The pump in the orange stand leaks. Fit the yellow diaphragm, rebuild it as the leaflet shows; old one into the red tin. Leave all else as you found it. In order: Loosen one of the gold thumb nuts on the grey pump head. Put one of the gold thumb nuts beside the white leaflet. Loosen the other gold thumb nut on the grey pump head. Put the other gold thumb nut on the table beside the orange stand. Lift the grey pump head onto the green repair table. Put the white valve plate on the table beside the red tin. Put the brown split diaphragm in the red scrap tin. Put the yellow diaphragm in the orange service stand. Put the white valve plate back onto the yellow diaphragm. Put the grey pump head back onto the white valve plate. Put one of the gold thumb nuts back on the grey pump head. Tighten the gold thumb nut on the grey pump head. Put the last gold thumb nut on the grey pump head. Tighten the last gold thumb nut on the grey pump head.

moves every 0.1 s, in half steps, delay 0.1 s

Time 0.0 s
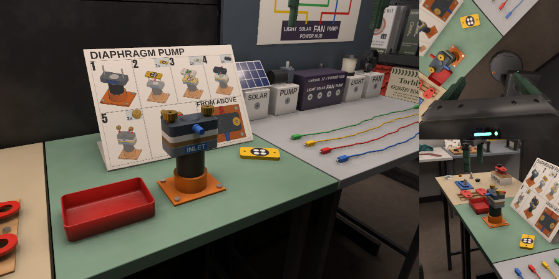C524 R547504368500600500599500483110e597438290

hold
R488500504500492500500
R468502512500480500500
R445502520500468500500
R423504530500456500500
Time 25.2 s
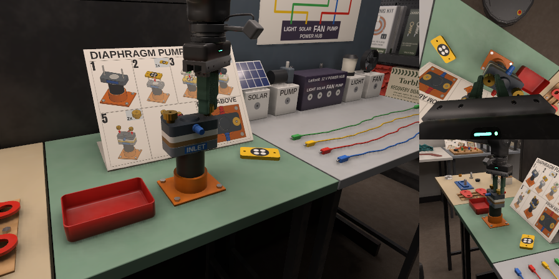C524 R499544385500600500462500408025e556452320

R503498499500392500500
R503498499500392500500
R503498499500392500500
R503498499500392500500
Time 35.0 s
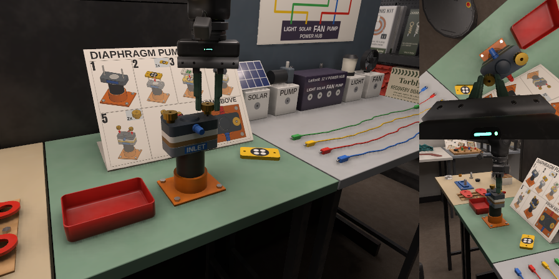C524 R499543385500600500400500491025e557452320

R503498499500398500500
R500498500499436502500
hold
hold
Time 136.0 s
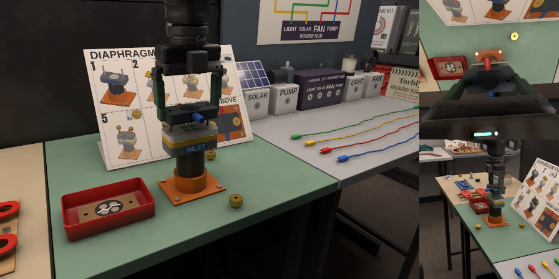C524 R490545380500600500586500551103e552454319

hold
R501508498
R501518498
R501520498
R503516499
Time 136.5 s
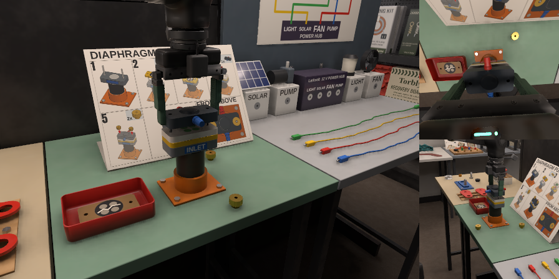C524 R490547380500600500586500551103e551455320

R503512499
R503508499
hold
R501500498
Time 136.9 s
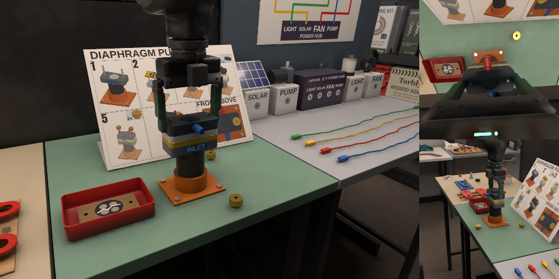C524 R490551380500600500586500551103e550455320

hold
hold
R501500498500500500510
hold
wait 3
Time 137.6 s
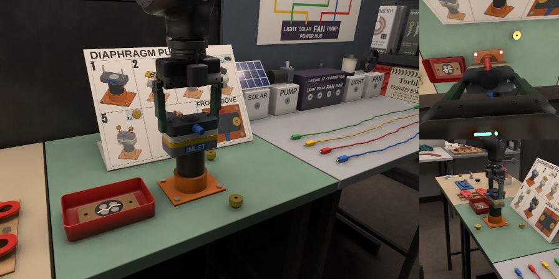C524 R490551380500600500586500551110e550455320

hold
hold
R502498501
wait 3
R503478499
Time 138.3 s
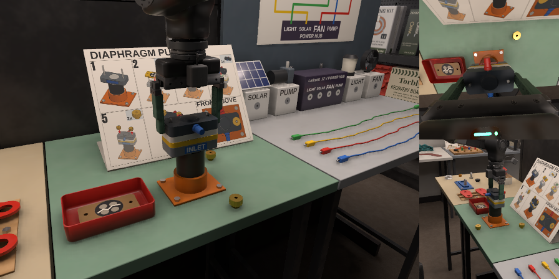C524 R490551380500600500586500551110e550455320

R503458499500500500460
R506442509500496500460
R510438524500492500460
R520458552500490500500
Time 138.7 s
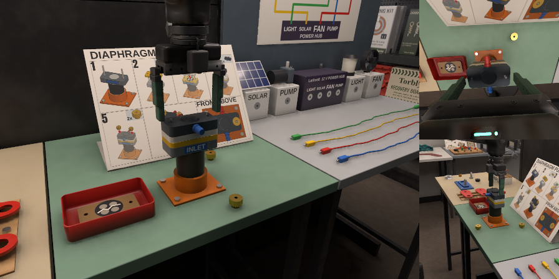C524 R490543381500600500586500552110e552454319

R527484580500486500460
R531502592500484500460
R531510589500484500476
R528534575500482500500
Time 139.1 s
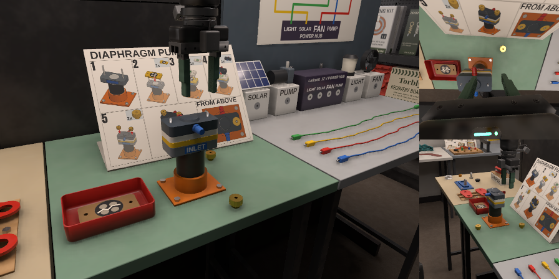C524 R495538397500600500580500560045e552457327

R522560559502480501500
R514580539502482501500
R508588520502484501500
R505590511501484498500
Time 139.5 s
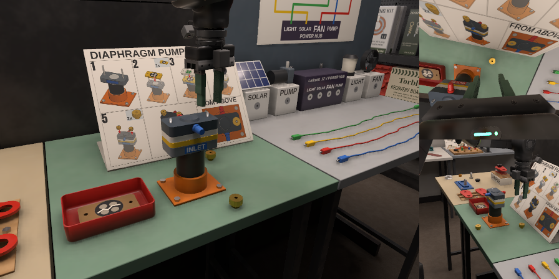C524 R500550411500600500571501571042e550464337

R504586508501486498500
R505576506502490501500
R505560503502492501500
R503542499
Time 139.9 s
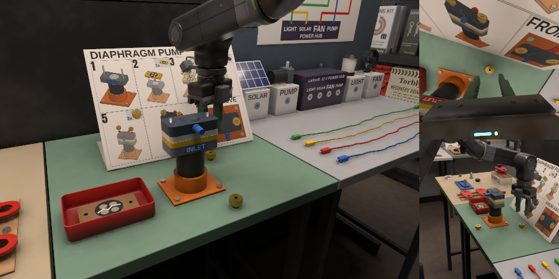C524 R500569413500600500563500578042e546470343

R500528500
R501516498
R501508498
hold
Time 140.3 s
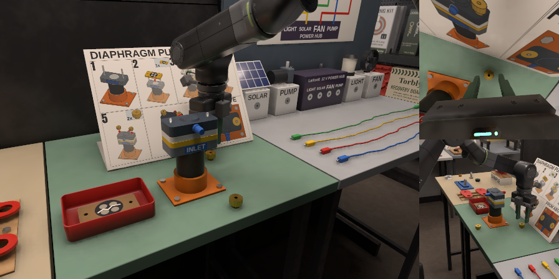C524 R500577413500600500561500579042e544473345

hold
hold
R501512498
R502526497
R504530498
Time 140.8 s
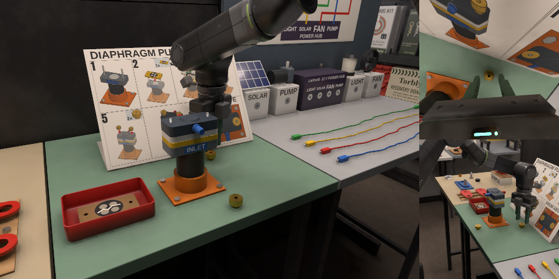C524 R500578413500600500561500579042e543474345

R503524499
R501512498
hold
R501498498
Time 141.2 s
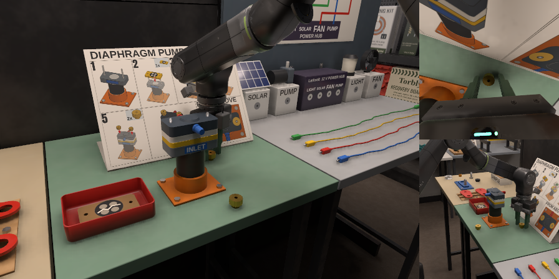C524 R501584413500600500561500579042e542476347

R501498498500500500460
R501498498500500500460
R501498498500500500460
hold
R501498498500500500462
hold
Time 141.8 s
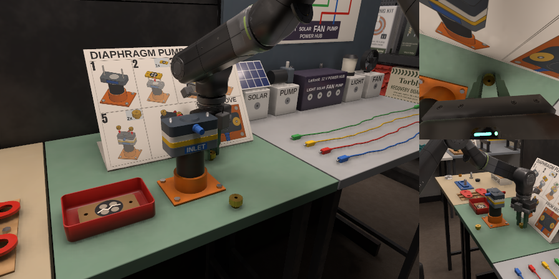C524 R500584413500600500561500579026e542476347

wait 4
R501478498
R501458498
R501454498
R501466498
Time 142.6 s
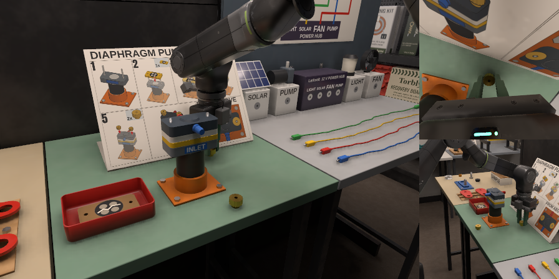C524 R500579413500600500561500579025e543474345

R501482498
R501492498
hold
hold
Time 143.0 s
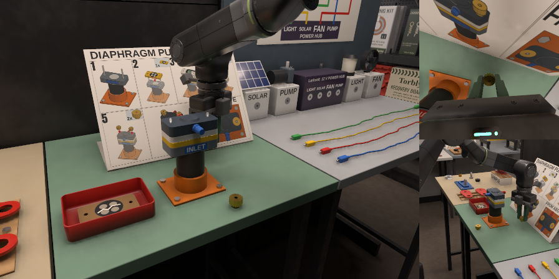C524 R500575413500600500561500579025e544472344

R502478494
R501456491
R500434486
R500420483
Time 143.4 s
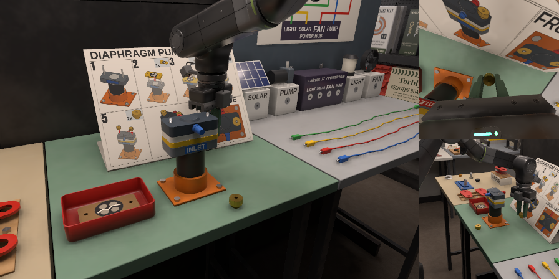C524 R500569412500600500561500579025e545470343

R500408478
R501406471
R500410461
R497418452
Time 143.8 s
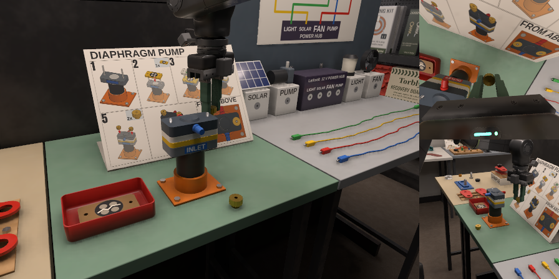C524 R500549407500600500561500579025e550463336

R497440434
R496464422
R498484426
R498498440499498502500
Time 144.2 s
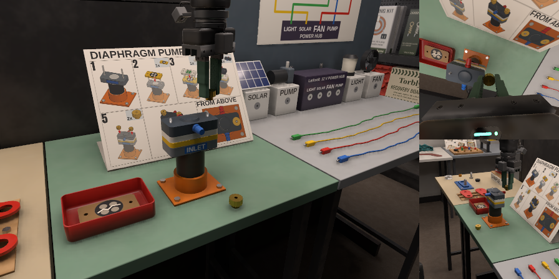C524 R499538392500600500561500579025e555454325

R499510463
R501518481
R500516493
R502512497
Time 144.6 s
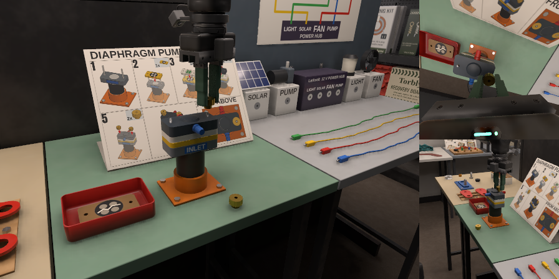C524 R499541385500600500561500579025e557452320

R501512498
R501512498
R503508499
R503502499
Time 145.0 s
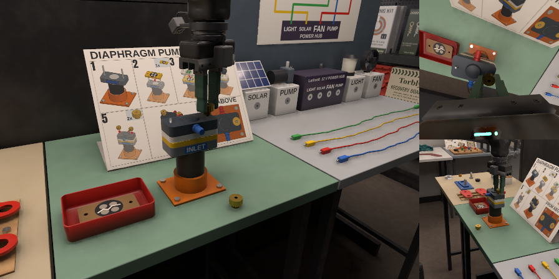C524 R499544385500600500561500579025e557452320

hold
hold
R503502499500548500500
R503502499500594500500
R503502499500608500500
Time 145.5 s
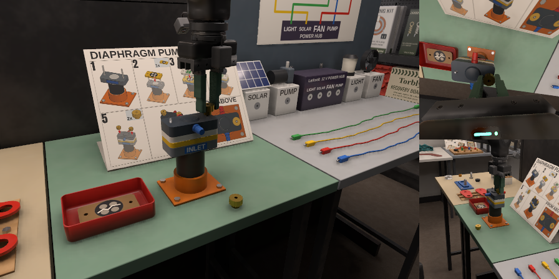C524 R499544385500600500578500562025e556452320

R503502499500610500500
R503502499500610500500
R503502499500610500500
R503502499500610500500
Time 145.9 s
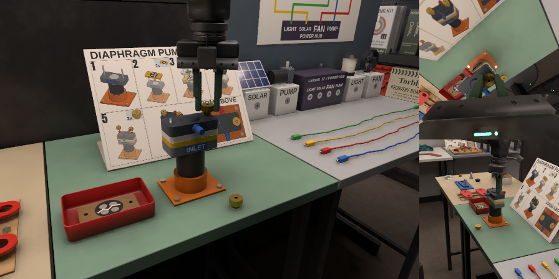C524 R498544385500600500599500485025e556452320

R503502499500610500500
R503502499500610500500
R503502499500610500500
R503502499500610500500
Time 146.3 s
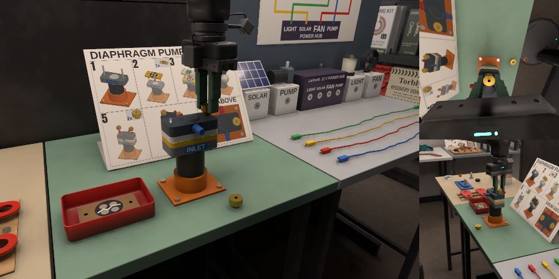C524 R498544385500600500555500417025e556452320

R503502499500612500500
R503502499500612500500
R503502499500602500511
R503502499500564500500
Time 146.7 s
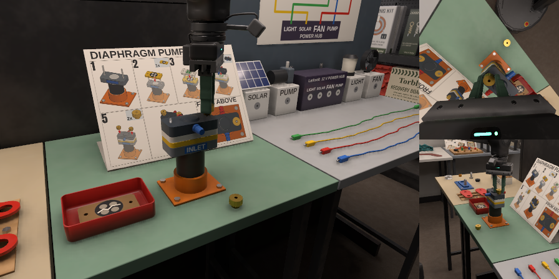C524 R498544385500600500476500403025e556452320

hold
hold
hold
hold
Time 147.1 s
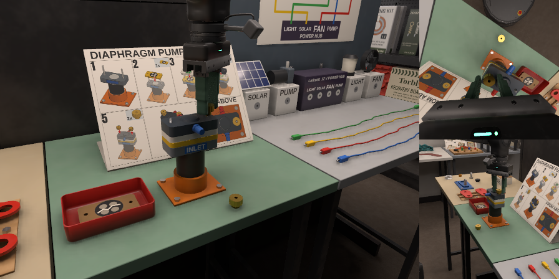C524 R499544385500600500458500409036e556452320

R503498499499494502500
R503498499499454502500
R501498498500412500500
R501498498500396500500
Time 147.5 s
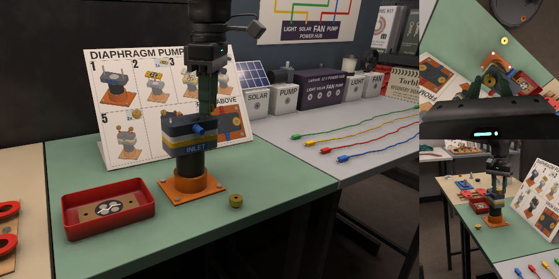C524 R499544386500600500481500402036e556452321

R501498498502392501500
R503498499502390501500
R503498499500390500500
R501500498500392500500
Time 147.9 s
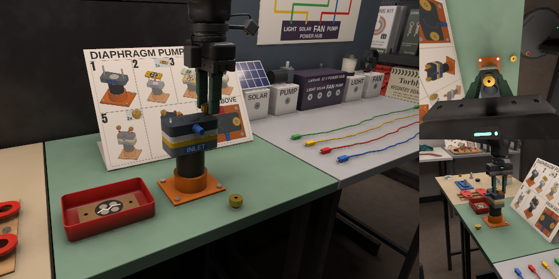C524 R499544385500600500560500420036e556452320

R501500498500392500500
R501498498500392500500
R503498499500392500500
R503498499500390500500
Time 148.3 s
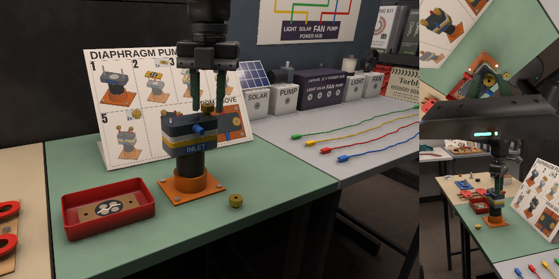C524 R499544385500600500599500490036e556452320

R503498499500390500500
R501498498500392500500
R501498498500392500500
R501498498502390501500
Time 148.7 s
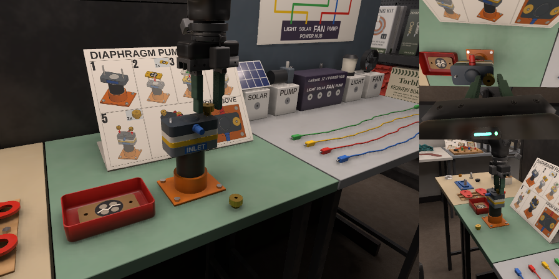C524 R499544385500600500574500567036e556452320

R503500499502390501500
R503500499500392500500
R501498498500392500500
R501498498500392500500
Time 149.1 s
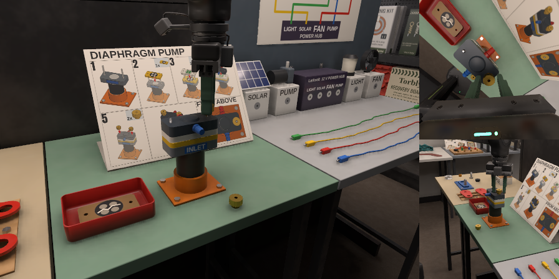C524 R499544385500600500500500600036e556452320

R503498499500392500500
R503498499502390501500
R501498498502390501500
R501498498500392500500
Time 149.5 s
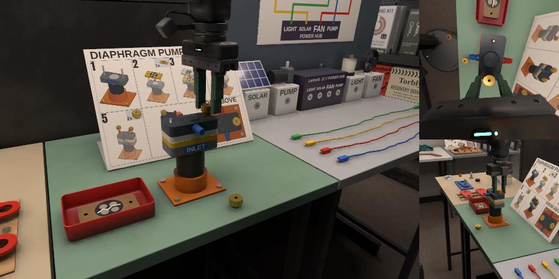C524 R499544385500600500419500559036e557452320

R501500498500392500500
R503500499502392501500
R503498499502392501500
R503498499500390500500
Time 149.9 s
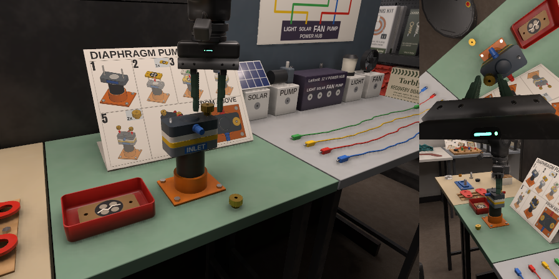C524 R499544385500600500400500491036e556452320

R501498498500398500500
R501498498500438500500
R501498498500478500500
hold
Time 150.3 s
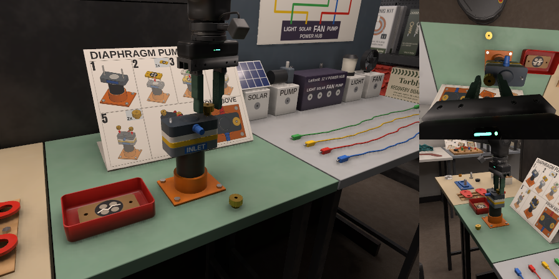C524 R499544385500600500422500437036e556452320

R503500499500500500464
hold
hold
R501498498
hold
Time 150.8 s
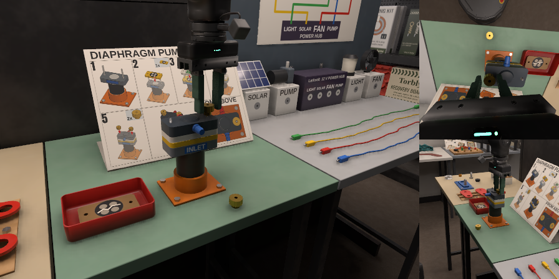C524 R499544385500600500423500436026e556452320

hold
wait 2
R503498499500548500500
R503498499500594500500
R503498499500608500500
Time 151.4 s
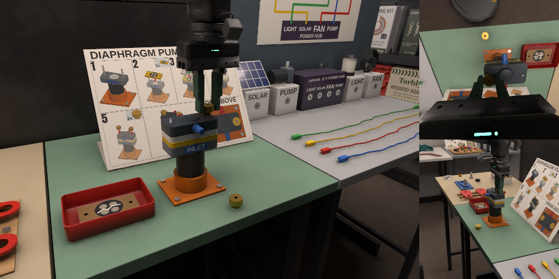C524 R499544385500600500409500458025e556452320

R503498499500608500500
R503498499500608500500
R503498499500608500500
R503498499500610500500
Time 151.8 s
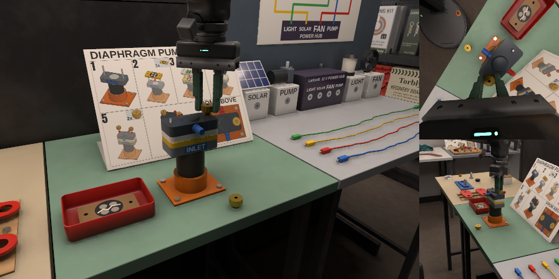C524 R498544385499600500407500538025e556452320

R504498501500610500500
R504498501500610500500
R504498501500608500500
R504498501500608500500
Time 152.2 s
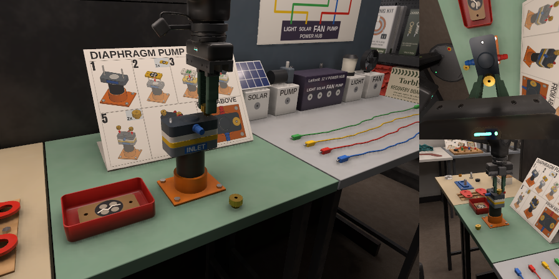C524 R498544385499600500466500594025e556452320

R506498499500610500500
R504498498500610500500
R504498498498608499500
R504498498498608499500
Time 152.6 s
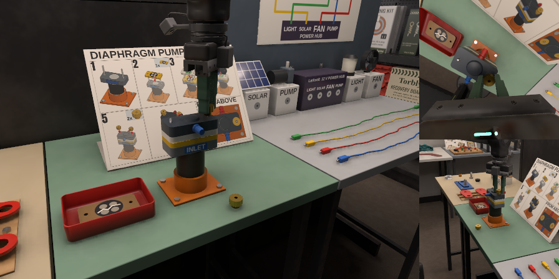C524 R498544385500600500547500588025e556452320

R504498498500610500500
R504498498500610500500
R504498498499610502500
R504498498499608502500
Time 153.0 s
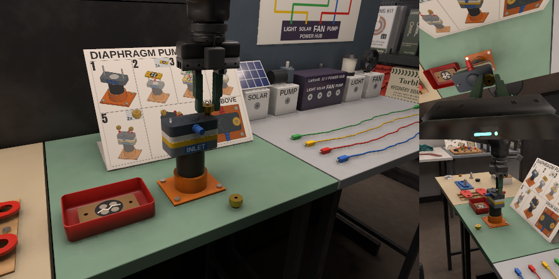C524 R498544386500600500597500525025e556452320

R504498498500608500500
R504498498500610500500
R504498498499610502500
R504498498499608502500
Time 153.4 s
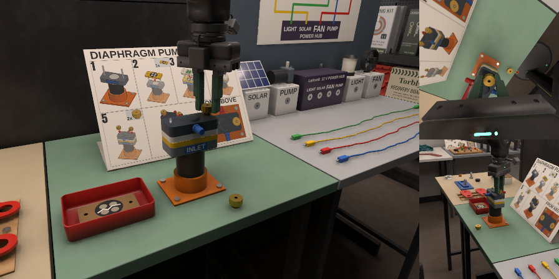C524 R499544386500600500583500445025e556452320

R504498498500608500500
R503498499500610500500
R501498498500610500500
R503498499500610500500
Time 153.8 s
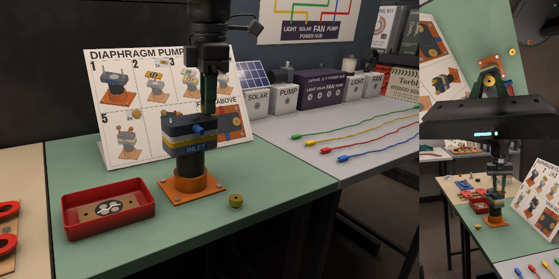C524 R499544385500600500515500401025e556452320

R503498499500602500511
R503498499500562500500
R503498499500520500500
hold
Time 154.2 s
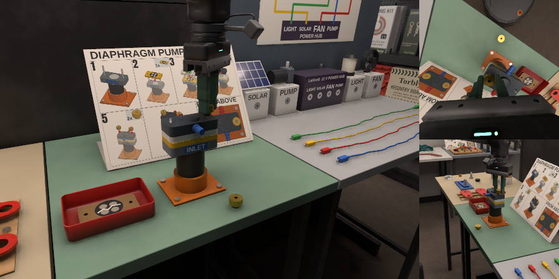C524 R499544385500600500458500409025e556452320

R503498499500500500500
hold
R501498498500492500500
R501498498500454500500
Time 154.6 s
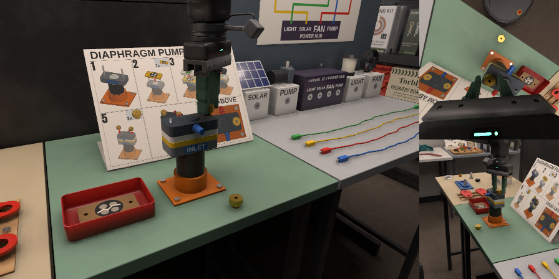C524 R499544385500600500458500409036e556452320

R501500498500412500500
R501500498500394500500
R501498498500392500500
R501498498499392502500
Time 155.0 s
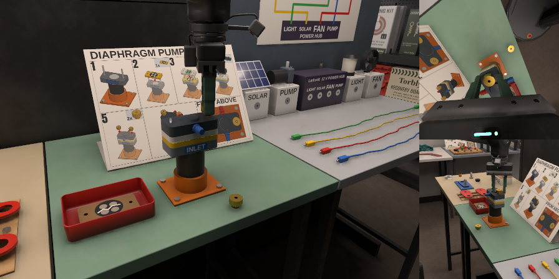C524 R499544385500600500521500402036e556452320

R503498499499390502500
R503500499500390500500
R501500498500392500500
R501498498500392500500
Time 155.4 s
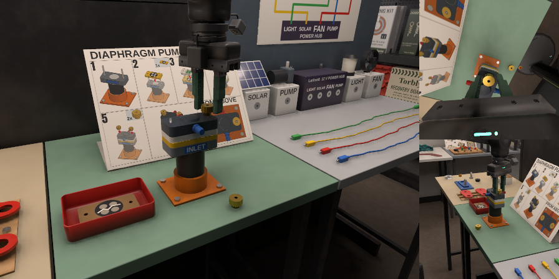C524 R499544385500600500587500450036e556452320

R503498499502390501500
R503498499502390501500
R501498498500392500500
R501498498500392500500
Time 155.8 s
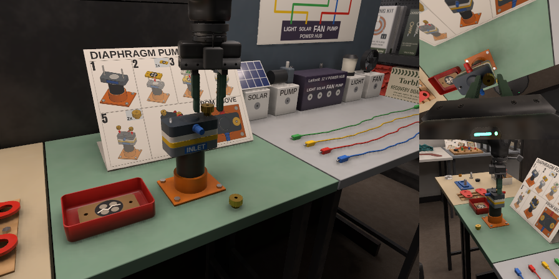C524 R499544385499600500595500531036e557452320

R503500499500390500500
R503500499500390500500
R501498498500392500500
R501498498502392501500
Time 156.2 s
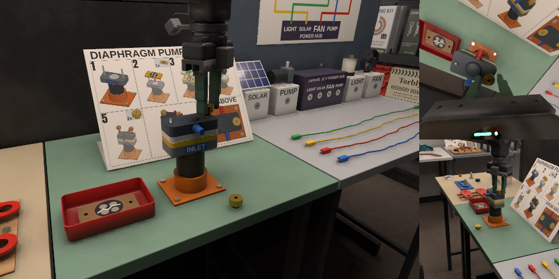C524 R499544385500600500541501591036e556452320

R503498499502392501500
R503498499500390500500
R500498500500390500500
R501500498502392501500
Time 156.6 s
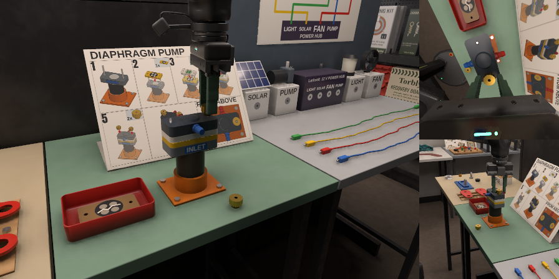C524 R499544385500600500460500592036e556452320

R503500499502392501500
R503498499500390500500
R501498498501390498500
R501498498502392501500
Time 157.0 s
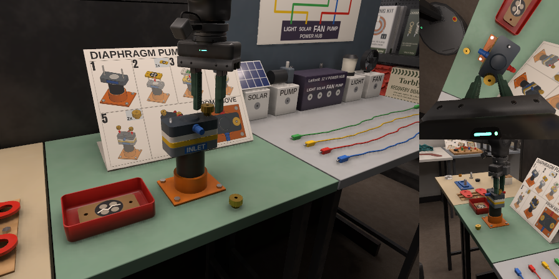C524 R499544385500600500405500532036e556452321

R501498498500392500500
R503500499500392500500
R501500498500398500500
R503498499500436500500
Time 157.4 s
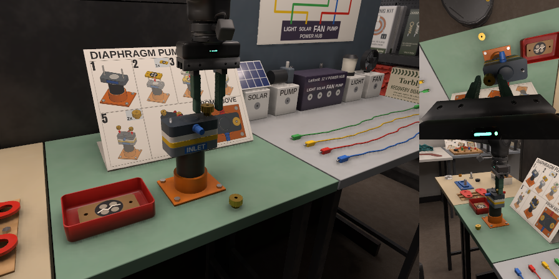C524 R499544385500600500412500452036e556452320

hold
hold
R501500498499500502464
hold
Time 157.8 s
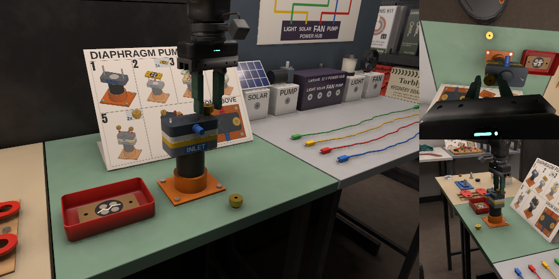C524 R499544385500600500423500437036e556452320

hold
hold
R503498499
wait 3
R503498499501546498500
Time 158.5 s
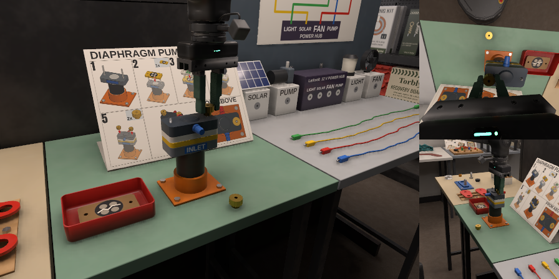C524 R499544385500600499423499437026e556452321

R503498499501594498500
R503498499500608500500
R503498499500608500500
R503498499501610498500
